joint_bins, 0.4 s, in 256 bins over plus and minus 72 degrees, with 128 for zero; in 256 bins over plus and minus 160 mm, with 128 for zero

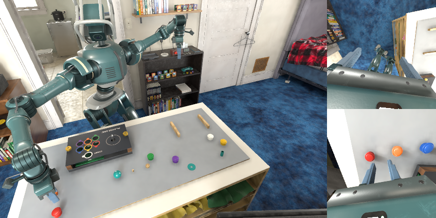R joints 73 84 -76 64 -90 86 92, 378 -653 936, 0 1 -100, -93 37 0, 34. L joints 128 69 -97 106 112 -113 71, 370 347 1172, 0 0 -100, 50 -86 0, 110. Torso joints 401. Base. Camera 923 -722 1573, -44 68 -58, 85 53 -2

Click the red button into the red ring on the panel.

129 113 129 99 125 127 114 79 128 128 128 128 128 128 128 255 128 128 128 128
